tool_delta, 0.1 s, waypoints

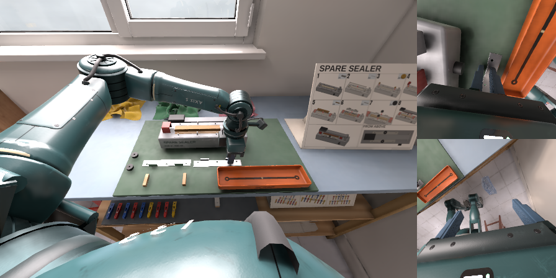R 419 132 106, -1 100 0, 95 1 -31, 110. L 75 411 320, 0 100 0, 3 0 -100, 14. Base. Head 18 45. Camera 438, 0 71 71, 100 0 0

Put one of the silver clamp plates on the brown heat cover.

R500499500500500500500 L500500500499500501500 B500500500 E496497
